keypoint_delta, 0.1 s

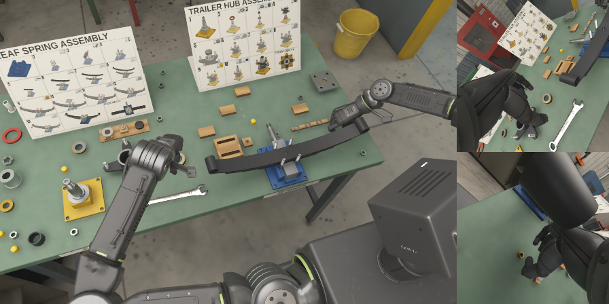R 411 949 621, -2 100 7, -96 0 -29, 16, tips 14 19 90, 14 58 92, 5 36 62, -8 34 55, -18 33 50. L -109 755 392, 0 100 0, -14 0 -99, 38, tips 13 -5 104, 12 -74 105, 6 -37 62, -8 -34 55, -18 -33 50. Base. Camera 988, 3 88 48, 100 -3 0

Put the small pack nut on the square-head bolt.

R500512499495500500504500503t500500500i500498499m500500499r500500500l500500500 L500500500501500504499500495t500500500i501499500m500500499r500500499l500500500 B500500500
